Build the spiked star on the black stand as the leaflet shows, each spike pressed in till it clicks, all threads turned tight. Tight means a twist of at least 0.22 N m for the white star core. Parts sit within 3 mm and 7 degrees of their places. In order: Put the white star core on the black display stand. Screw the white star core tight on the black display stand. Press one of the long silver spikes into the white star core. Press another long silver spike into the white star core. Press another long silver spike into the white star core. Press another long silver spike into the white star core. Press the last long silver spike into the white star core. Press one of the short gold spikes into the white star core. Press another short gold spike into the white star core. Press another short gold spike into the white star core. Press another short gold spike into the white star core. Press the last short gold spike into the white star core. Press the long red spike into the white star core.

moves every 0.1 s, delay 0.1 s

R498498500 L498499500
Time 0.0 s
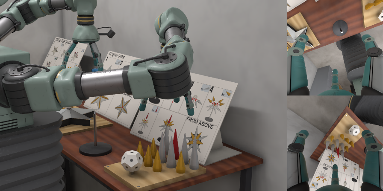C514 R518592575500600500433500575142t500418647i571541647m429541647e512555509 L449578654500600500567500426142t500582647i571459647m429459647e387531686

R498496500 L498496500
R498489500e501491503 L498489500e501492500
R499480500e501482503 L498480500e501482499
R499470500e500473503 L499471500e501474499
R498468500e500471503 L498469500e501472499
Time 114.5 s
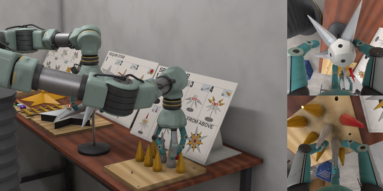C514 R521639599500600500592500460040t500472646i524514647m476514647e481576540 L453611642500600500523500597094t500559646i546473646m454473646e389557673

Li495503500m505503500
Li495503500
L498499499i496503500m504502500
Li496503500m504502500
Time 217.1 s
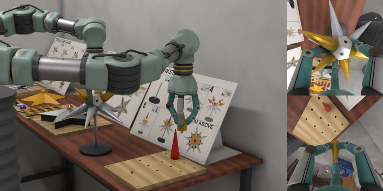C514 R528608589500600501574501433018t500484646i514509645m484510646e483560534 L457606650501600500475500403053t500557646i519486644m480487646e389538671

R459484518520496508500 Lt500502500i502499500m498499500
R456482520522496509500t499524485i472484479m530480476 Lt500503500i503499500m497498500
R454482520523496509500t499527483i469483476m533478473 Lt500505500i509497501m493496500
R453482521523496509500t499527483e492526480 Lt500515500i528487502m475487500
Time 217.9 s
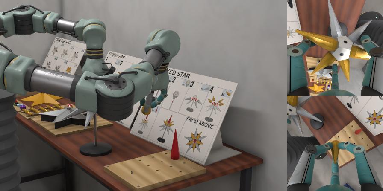C514 R500599602480587546575544451018t500485646i514509645m484510646e479572518 L456607650500600500474500403121t500580646i556467646m448469647e389539671

R451493522525496508500 L498496500t500493501
R451494522525496508500e482542491 L498486500t500493500
R451494523525497508500e480545495 L498474501t500493500
R453495523523498507500e479546500 L500462504t500494500
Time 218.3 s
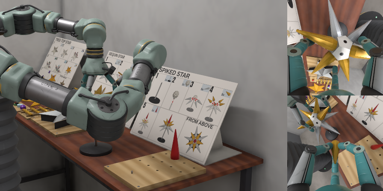C514 R484596610470568567572562469018t500485646i514509645m484510646e474584512 L456606650500600500474500403119t500572647i557468646m444467647e389538671

R457498524521498506500 L502459510t500495500
R465503527515498504500 L507470523
R473508528509499503500 L510488533
R482510526 L509507529
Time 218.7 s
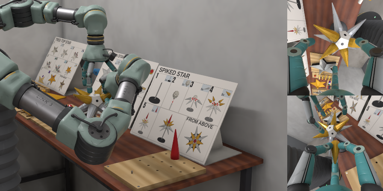C514 R469595618464548580567573487018t500485646i514509645m484510646e468598513 L458594653500600500474500403114t500565647i557468646m444467647e388531669

R487510522 L505517518
R492506513501500500500 L501518506
L498515502
L497513500
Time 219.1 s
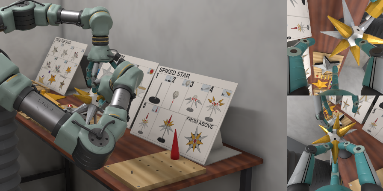C514 R465598626463545581566574490018t500485646i514509645m484510646e466603518 L460598661500600500474500403114t500565647i557468646m444467647e390534668

R498498500t499527483i470482477m533479472 L497512501
Rt499527483 L498512501
Rt499527483
Rt499527483
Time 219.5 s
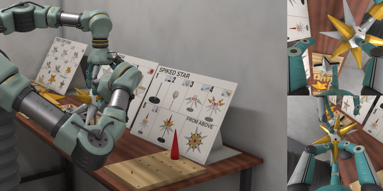C514 R464598626463544582566574490018t500485646i514509645m484510646e466604519 L460599661500600498474498403114t500565646i557468646m444467647e390536669

Rt499527483
Rt499527483
Rt499527483
Rt499527483m534479472 Lt500498502
Rt499527483i471482477
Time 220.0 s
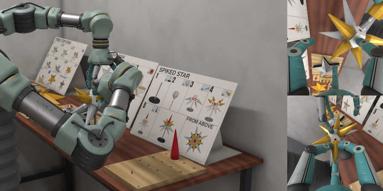C514 R464598626463544582566574490018t500485646i514509645m484510646e466604519 L460600661500600496475496403115t500566646i557468646m444467647e390537669

R500499499t499527483
Rt499527483 Lt500498501
Rt499527483
R499499500t499527483 Lt500497501
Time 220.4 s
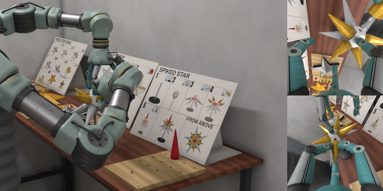C514 R465598626463544582566574490018t500485646i514509645m484510646e466604519 L460600661500600496475496403115t500566647i557468646m444467647e390537669

Rt499527483
Rt499527483
Rt499527483
R497500504499499500500t499527483
R495503510499498500500t499527483
R492505515498498500500t499527483
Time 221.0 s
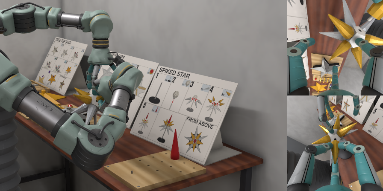C514 R464599626462544581566574490018t500485646i514509645m484510646e466604519 L460600661500600496474496403114t500565646i557468646m444467647e390537669

R492507517t499527483i471483478
R492506516t499527483m534478471
R493506513t499527483
R494505511t499527483 Lt500497502
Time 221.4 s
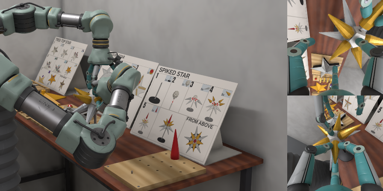C514 R462601632461546580567574490018t500485646i514509645m484510646e466605524 L460600661500600496474496403114t500565646i557468646m444467647e390537669

R494505511t499527483 L498509499
R495504510t499527483
R495504510t498527483m533479472 L499510498t500497501
R494505511t498527483
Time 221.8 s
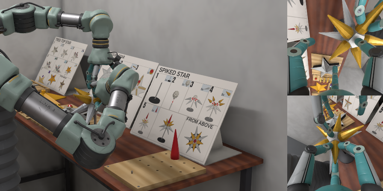C514 R461602634461546580567574490018t500485646i514509645m484510645e466606526 L460599661500600496474496403113t500564647i557468646m444467647e390537669

Rt498526484m533479473
Rt500527483i469481476m533480475 Lt500501500
hold
Lt500502500
hold
R495504508 Lt500503501
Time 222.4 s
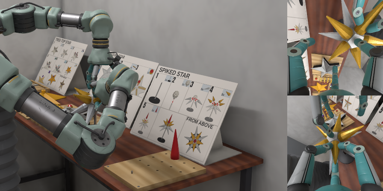C514 R461602634462546580567574490018t500485645i514509645m484510645e466606527 L460600660499600496474496404112t500563646i557468646m444467647e390537669

R496503505 L499510500
R498501502 L499510501t500503501
R499499499 L498510501
R500497497
Lt500501501
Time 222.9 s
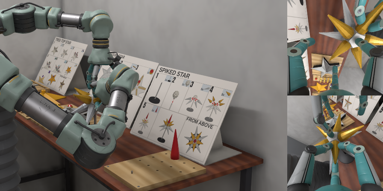C514 R461602634461546580567574490018t500485645i514509645m484510646e466606527 L460600661500600496474496404114t500566647i557468646m444467647e390537669

hold
Lt500498501
hold
Lt500497501
hold
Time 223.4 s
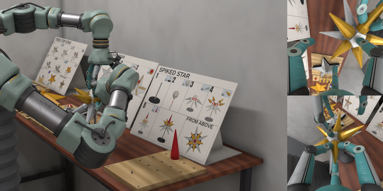C514 R461602634461546580567574490018t500485645i514509645m484510646e466605526 L460600661500600496475496403115t500567647i557468646m444467647e390537669

Rt500514493i483490490m519489490 Lt500497501
Rt500499500i499500500m501500500 Lt500497501
Rt500499500i501501500m499500500 Lt500497501
Rt500498500i502501500m498501500 Lt500497501
Rt500497499i503501499m498501499 Lt500497501
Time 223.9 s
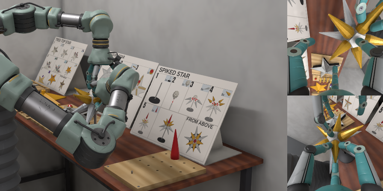C514 R461602633461546580567574490022t500483646i516510646m482511647e466605525 L460600661500600496475496403114t500566646i557468646m444467647e390537669

R499499500t500491500i507503500m494503499
Rt500491501m494503500
Rm496502501
Ri503501501
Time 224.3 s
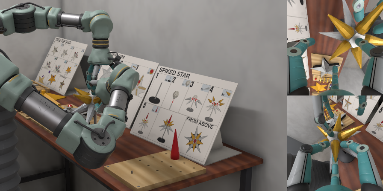C514 R461602633461546580567574490036t500474646i522513646m477514646e466605525 L460600661500600496474496403114t500565646i557468646m444467647e390537669

Rt500499500
R501496495t500499500 Lt500497501
R506491485e500496491
R512485474 L498504500
R518480465498500500500 L498494499
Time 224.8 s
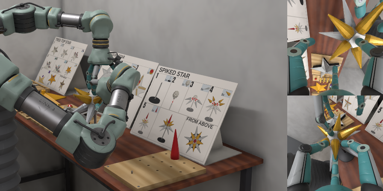C514 R463601631461546580567574490040t500472647i524514647m476515647e466605524 L460600661500600496474496403114t500565646i557468646m444467647e390537669

R529484467492501498500 L496481500
R542493476482502496500 L494467502
R553503487473504493500 L482463510t500501500
R559509494468505491500 L466473520
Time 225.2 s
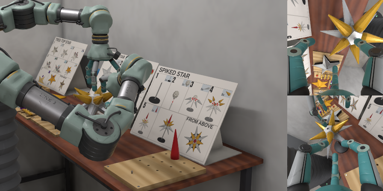C514 R474597621463555575568571481040t500472647i524514647m476515647e470596517 L460594661500600499474499403112t500563647i557468646m444467647e389533669

R561512497466506490500 L451485529t500502499e459489543
R561514498466507490500 L443492534
R561516498466508489500 L440494534
R561520497466508488500 L440495533
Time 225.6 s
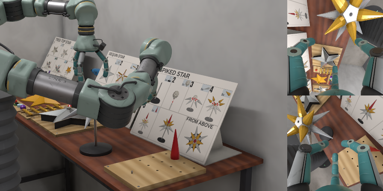C514 R495603620475583550573551453040t500472647i524514647m476515647e479579528 L445589670500600500474500403114t500565646i557468646m444467647e377527681

R561523496467509487500 L440495533
R560526497467509486500 L441496533
R554526498471508487500 L445496532
R542525499476506489500 L453497527
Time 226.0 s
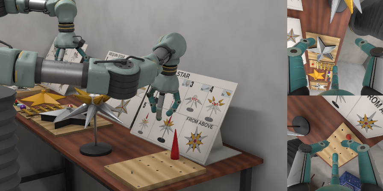C514 R516612618491598518572519433040t500472647i524514647m476515647e483565546 L425587681501600500474501403114t500565646i557468646m444467647e358525694

R527519499484504492500 L466497519
R513512499 L481498509
L492498502
hold
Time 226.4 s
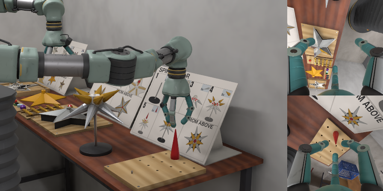C514 R526617617499600500569501428040t500472647i524514647m476515647e480561562 L415587688500600500474500403114t500565646i557468646m444467647e345524699

R499500499500500499500
hold
hold
R497499500
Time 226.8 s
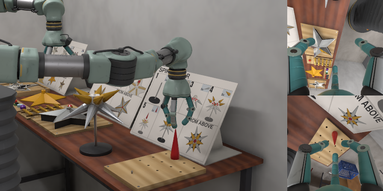C514 R526618617500600500569500428040t500472647i524514647m476515647e480561563 L415587687500600500474500403114t500565646i557468646m444467647e345524699

R497505499
R496516498
R496529498
R497539499
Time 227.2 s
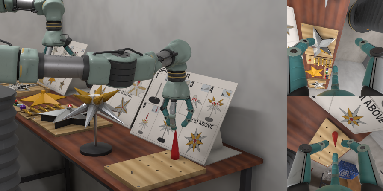C514 R526621617500600500569500428040t500472647i524514647m476515647e480562563 L415587687500600500474500403114t500565646i557468646m444467647e345524699

R498544500
R498543500
R498536500
R497526499
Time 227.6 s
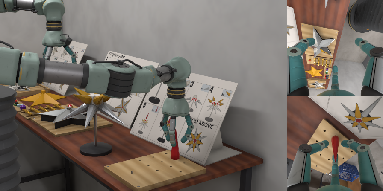C514 R526636617500600500569500428040t500472647i524514647m476515647e479570564 L415587687500600500474500403114t500565646i557468646m444467647e345524699

R498516499
hold
R498502499
hold
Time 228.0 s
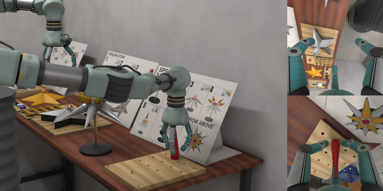C514 R526641617500600500569500428040t500472647i524514647m476515647e477574566 L415587687500600500474500403114t500565646i557468646m444467647e345524699

hold
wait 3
R497497499
Re497504505
hold
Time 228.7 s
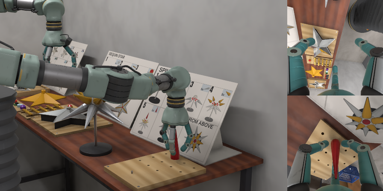C514 R526641617500600500569500428040t500472647i524514647m476515647e477574565 L415587687500600500474500403114t500565646i557468646m444467647e345524699

hold
R497498499
hold
hold
Rt500504500i496498500m504497500
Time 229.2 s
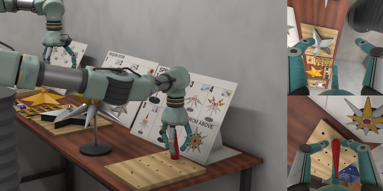C514 R525641617500600500569500428040t500472647i524514647m476515647e477575565 L415587687500600500474500403114t500565646i557468646m444467647e345524699

Rt500505500m505497500
Rt500505500i495498500m505497500
Rt500505500i495497500m505497500
Rt500505500i496497500m505497500
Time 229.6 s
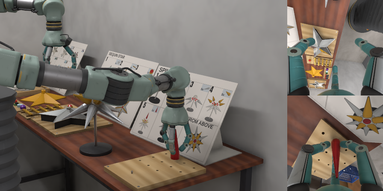C514 R525641617500600500569500428029t500478647i520512647m481511647e477575565 L415587687500600500474500403114t500565646i557468646m444467647e345524699

Rt500505500i496497500m505497500
Rt500505500i495497500m503498500
Rt500501500i498499499m503498499
Rt500511495i485492492m516491491
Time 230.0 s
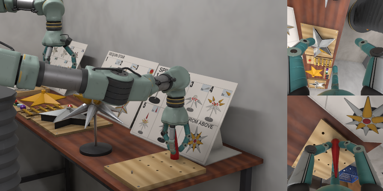C514 R525641617500600500569500428022t500482647i517509648m483510648e477575565 L415587687500600500474500403114t500565646i557468646m444467647e345524699

Rt500521488i473485481m528484480
Rt500524485i469483477m532482476
Rt500524485i469483477m531482476
R498497499i469483477
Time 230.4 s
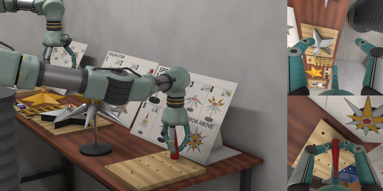C514 R525641617500600500569500428018t500484646i516508646m485509646e477575565 L415587687500600500474500403114t500565646i557468646m444467647e345524699

R498493499i468483476m532481475
R498485499t500524485i467483475m532481474
R498467499i467482474m533480473
R498449499i466482474
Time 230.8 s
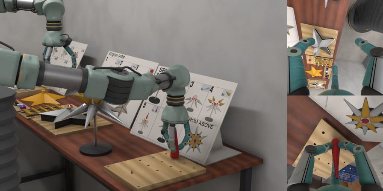C514 R525639617500600500569500428018t500485645i516508646m485509646e477575564 L415587687500600500474500403114t500565646i557468646m444467647e345524699

R498434499t500525484i466482473m534480472
R497426499
R497423499
R497422499
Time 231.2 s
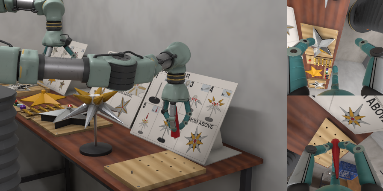C514 R525618617501600500569500428018t500485645i516508646m485509646e480564561 L415587687500600500474500403114t500565646i557468646m444467647e345524699

R495423500500499500500
R491424502
R477431508500498500500
R462441514500498500500
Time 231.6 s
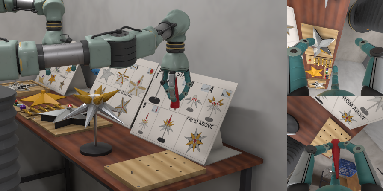C514 R524593617501600500570500428018t500485645i516508646m485509646e481548561 L415587687500600500474500403114t500565646i557468646m444467647e345524699

R446460521500496501500
R436476525500496501500i465482472
R430489528500495501500
R428495529500495500500
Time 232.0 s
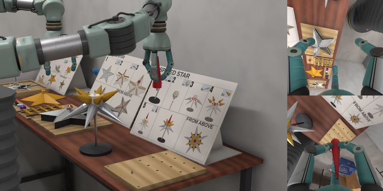C514 R507580624500600500573500431017t500485645i516508646m485509646e480539561 L415587687500600500474500403114t500565646i557468646m444467647e345524699

R428498529500495501500
R428498528500495501500
R428498528500495501500
R427498528500495501500
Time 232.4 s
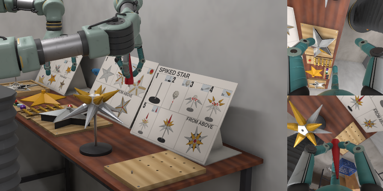C514 R483580634500600500577500436017t500485645i516508646m485509646e479540565 L415587687500600500474500403114t500565646i557468646m444467647e345524699

R428498528500495501500
R432500527500495501500
R449508520
R469515511
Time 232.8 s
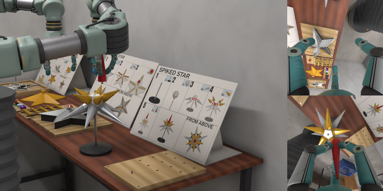C514 R460580643500600500580500440017t500485645i516508646m485509646e475541575 L415587687500600500474500403114t500565646i557468646m444467647e345524699

R487514504501499500500
R496508500
hold
Rt500524485i464483472
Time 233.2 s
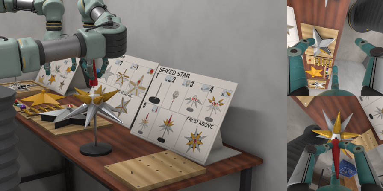C514 R455584645500600501581500441017t500485645i516508646m485509646e474544580 L415587688500600500474500403114t500565646i557468646m444467647e345524699

hold
hold
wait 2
R501499498
hold
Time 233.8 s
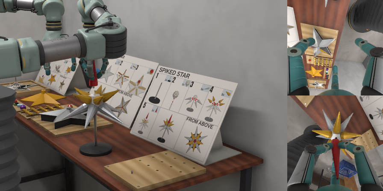C514 R455584645500600501581501441017t500485645i515509646m485509646e474545579 L415587688500600500474500403114t500565646i557468646m444467647e345524699

R501499499 L499499499
R500499499
hold
Rm535481471
